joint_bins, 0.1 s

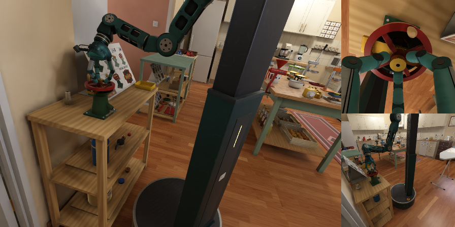R joints -35 19 87 39 -95 110, 385 296 170, 0 0 -100, 38 -92 0, 34, tips 0 -25 152, 22 13 152, -22 13 152. Torso joints 829. Base. Camera -400 632 438, 62 -66 -43, -67 -73 15

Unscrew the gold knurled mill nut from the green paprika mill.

124 122 137 111 147 164 65 128 127 129 128 128 128 128 128 128 128 128 128 128
